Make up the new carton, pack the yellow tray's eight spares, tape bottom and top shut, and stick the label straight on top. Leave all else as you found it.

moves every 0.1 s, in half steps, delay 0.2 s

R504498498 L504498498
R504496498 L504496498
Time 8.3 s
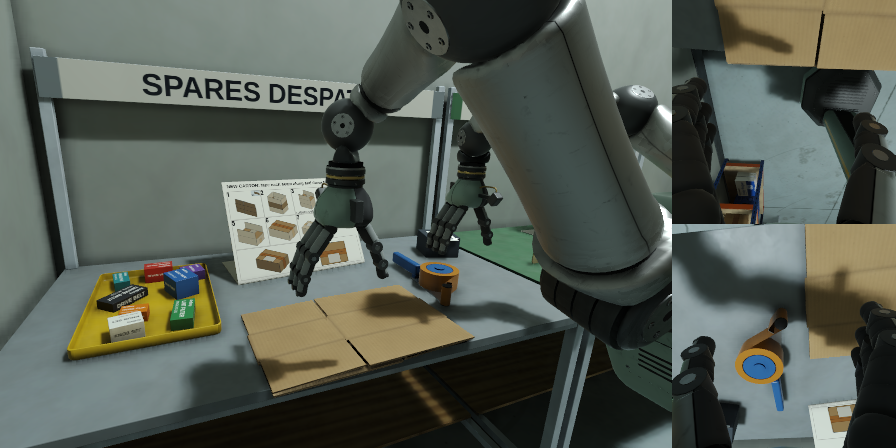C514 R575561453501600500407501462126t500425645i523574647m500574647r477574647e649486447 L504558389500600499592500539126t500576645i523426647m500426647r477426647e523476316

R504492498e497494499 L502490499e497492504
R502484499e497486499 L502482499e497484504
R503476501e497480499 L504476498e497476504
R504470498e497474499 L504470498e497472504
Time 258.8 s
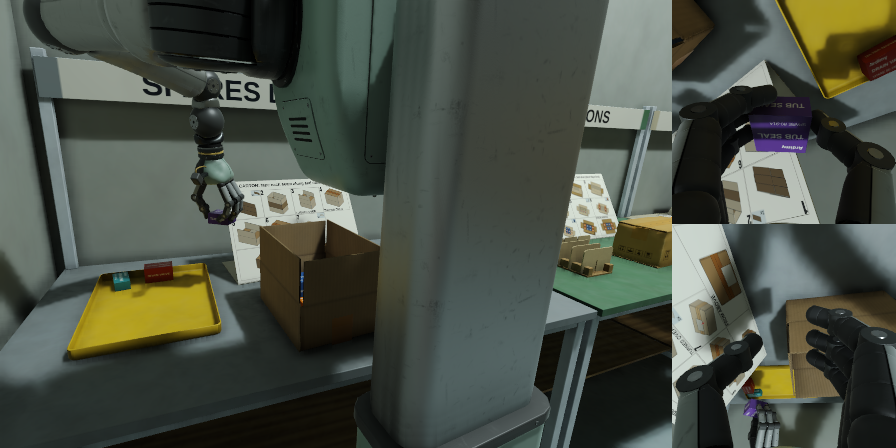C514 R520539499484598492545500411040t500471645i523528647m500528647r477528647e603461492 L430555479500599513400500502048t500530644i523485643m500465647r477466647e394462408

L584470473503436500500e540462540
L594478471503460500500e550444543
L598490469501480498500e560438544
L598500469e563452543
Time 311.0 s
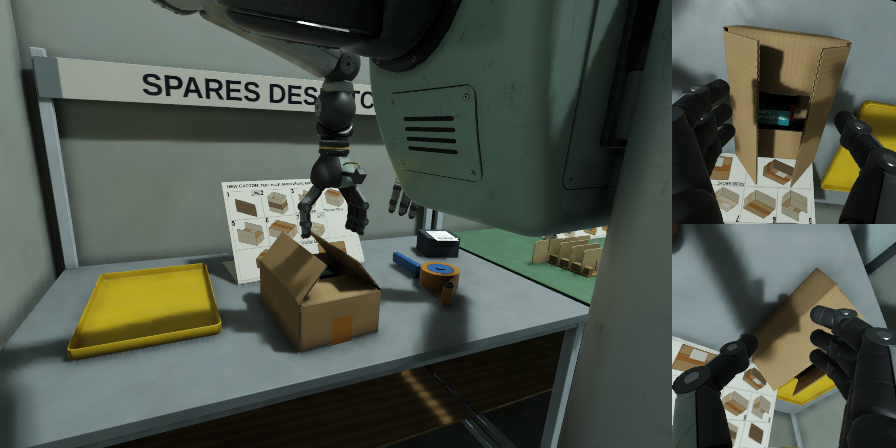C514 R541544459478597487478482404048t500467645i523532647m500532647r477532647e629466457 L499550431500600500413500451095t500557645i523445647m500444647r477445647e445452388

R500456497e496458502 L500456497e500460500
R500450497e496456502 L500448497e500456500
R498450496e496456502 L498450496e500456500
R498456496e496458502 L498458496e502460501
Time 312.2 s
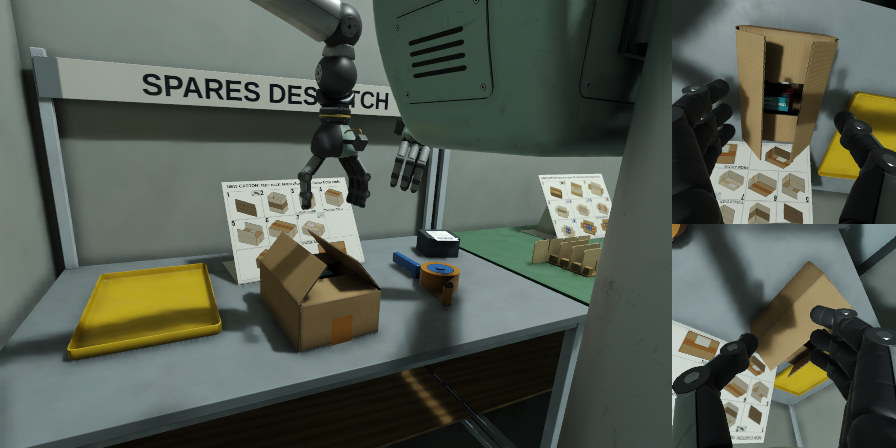C514 R541530459478597487478482404048t500467645i523532647m500532647r477532647e629451457 L499536431500600500413500451095t500557645i523445647m500444647r477445647e445437388

R525564569499534489500
R525564569499534489500
R526564567500534487500
R526564567502534489500
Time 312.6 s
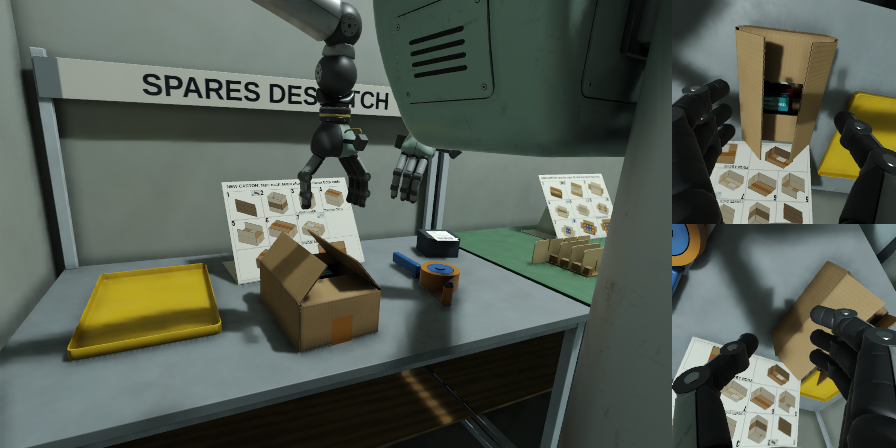C514 R546541471482598490458483411048t500467645i523532647m500532647r477532647e626453458 L499536431500600500413500450095t500557645i523445647m500444647r477445647e445437388

R526562565502534489500
R526562565502534489500
R525562566503534490500
R526564567503536490500
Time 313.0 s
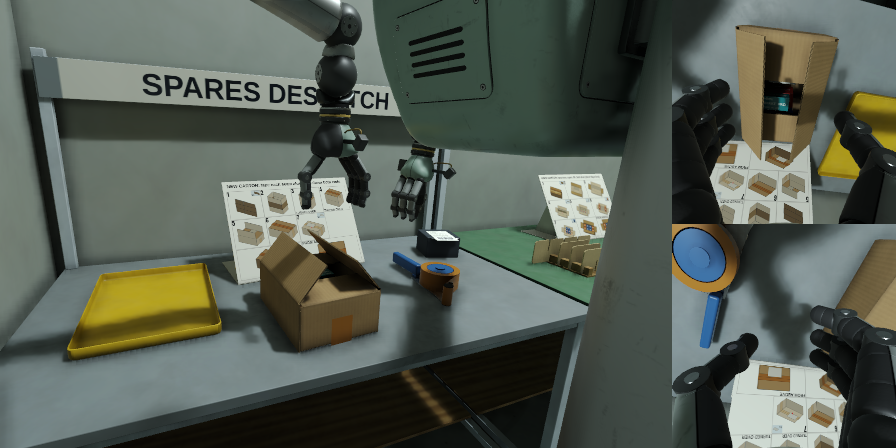C514 R552556486489599493435488425048t500467645i523532647m500532647r477532647e620459460 L499536431500600500413500451095t500557645i523445647m500444647r477445647e445437388

R525562566505534491500
R525564566505534491500e448534505
R525562566505534491500e439538503
R524558561505532491500e433540501
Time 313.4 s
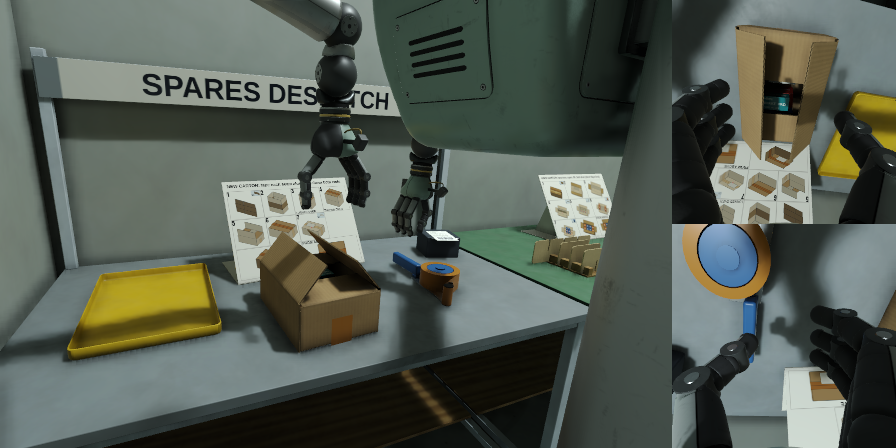C514 R558570502495600497417494444048t500467645i523532647m500532647r477532647e611467461 L499536431500600500413500451095t500557645i523445647m500444647r477445647e445437388

R514534536505520494500
R505508510
hold
R500496494502500501500
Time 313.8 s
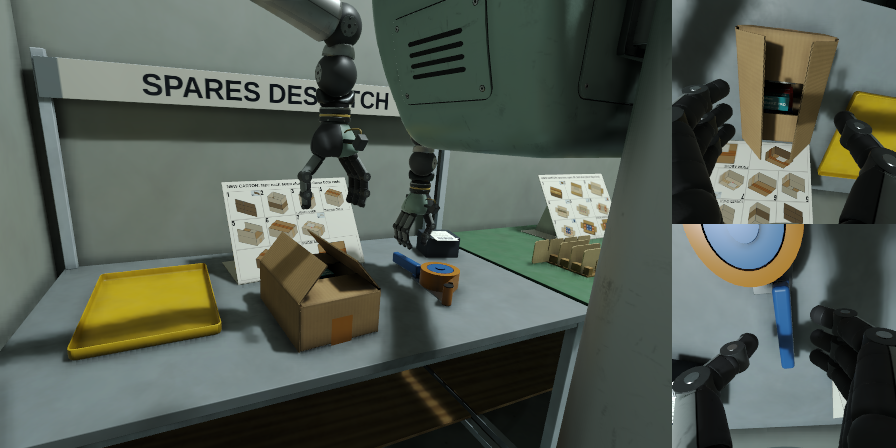C514 R562580513500600500408500461048t500467645i523532647m500532647r477532647e603472461 L499536431500600500413500450095t500557645i523445647m500444647r477445647e445437388

R498502496
R498530496
R498558496500498500500t500502500i500498500m500498500r500498500
R498566496t500505500i500495500m500495500r500495500
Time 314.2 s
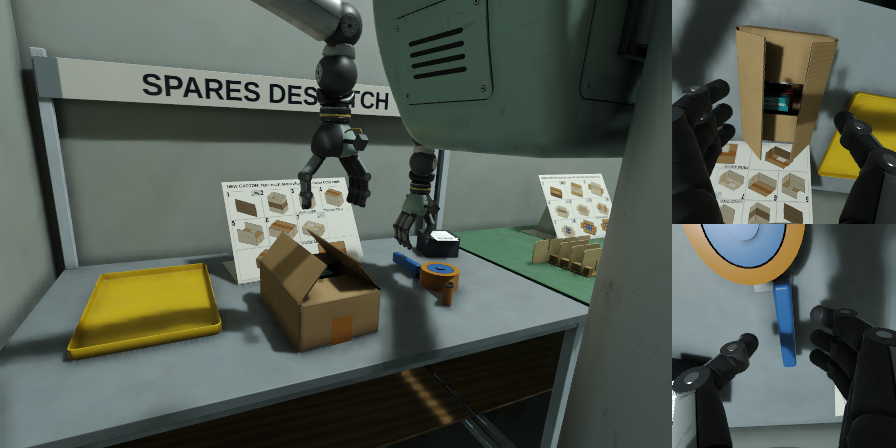C514 R562581513500600501408500461048t500467645i523532647m500532647r477532647e602474461 L499536431500600500413500451095t500557645i523445647m500444647r477445647e445437388

R498560496501498498500r500495500
R500550494t500505500i500495500m500495500r500495500
R501538496t500506500i500495500m500495500r500495500
R501520496t500504499i500498500m500498500r500498500
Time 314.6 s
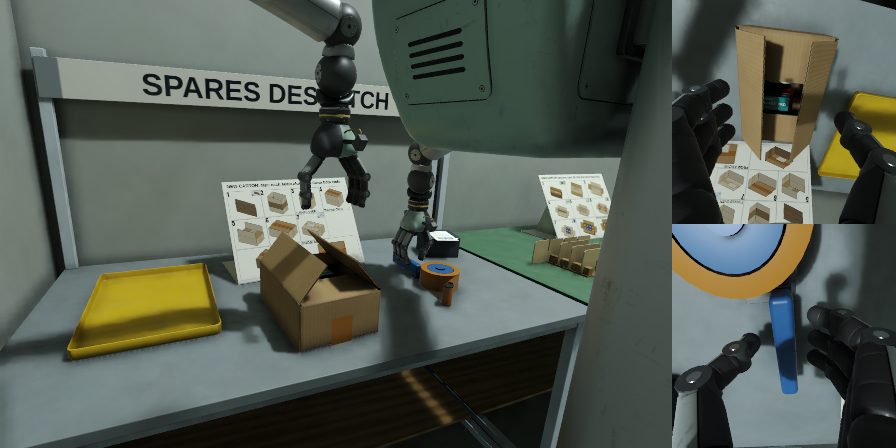C514 R562596513500600500409500459040t500470645i523528647m500528647r477528647e595483459 L499536431500600500413500450095t500557645i523445647m500444647r477445647e445437388

Rt500512497i500494499m500494499r500494499
Rt500502500i500498500m500498500r500498500
Rt500506498i500496499m500496499r500496499
Rt500498501i500500501m500500501r500499500
